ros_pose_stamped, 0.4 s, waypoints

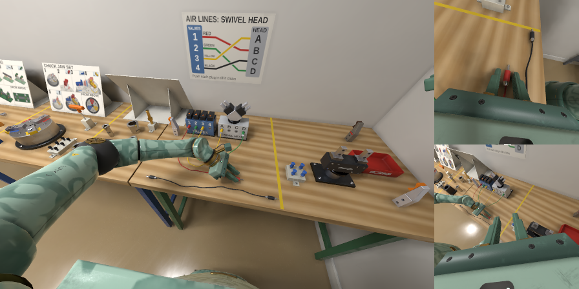R 431 -330 1336, 59 49 -64, 64 -77 0, 26. L 472 -19 903, -6 -74 -66, -100 8 0, 26. Base. Camera 127 12 1435, 70 10 -71, 14 -99 0
right_pose: {position: {x: 0.4309, y: -0.3302, z: 1.3360}, orientation: {x: -0.852, y: -0.311, z: -0.396, w: 0.144}}
right_gripper: {position: 0.0261}
left_pose: {position: {x: 0.4721, y: -0.0186, z: 0.9029}, orientation: {x: 0.621, y: -0.668, z: 0.277, w: 0.302}}
left_gripper: {position: 0.0255}
base: {forward: 0.0000, left: 0.0000, turn_left: 0.000}

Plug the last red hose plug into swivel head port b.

right_pose: {position: {x: 0.4311, y: -0.3310, z: 1.3360}, orientation: {x: -0.854, y: -0.307, z: -0.395, w: 0.142}}
left_pose: {position: {x: 0.4721, y: -0.0186, z: 0.8969}, orientation: {x: 0.622, y: -0.668, z: 0.276, w: 0.300}}
left_gripper: {position: 0.0175}
base: {forward: -0.0001, left: -0.0004, turn_left: 0.000}
